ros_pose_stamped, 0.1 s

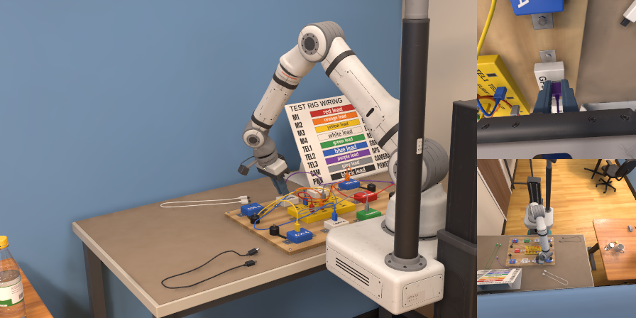R 575 71 875, 4 -42 -91, 100 8 0, 14. Base. Camera -1082 1057 1576, 85 -43 -29, -46 -89 -3
pose: {position: {x: 0.5755, y: 0.0712, z: 0.8754}, orientation: {x: 0.661, y: 0.718, z: -0.146, w: 0.160}}
gripper: {position: 0.0138}
base: {forward: 0.0000, left: 0.0000, turn_left: 0.000}

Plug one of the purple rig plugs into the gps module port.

pose: {position: {x: 0.5754, y: 0.0702, z: 0.8673}, orientation: {x: 0.664, y: 0.716, z: -0.149, w: 0.156}}
gripper: {position: 0.0000}
base: {forward: 0.0001, left: 0.0000, turn_left: 0.000}
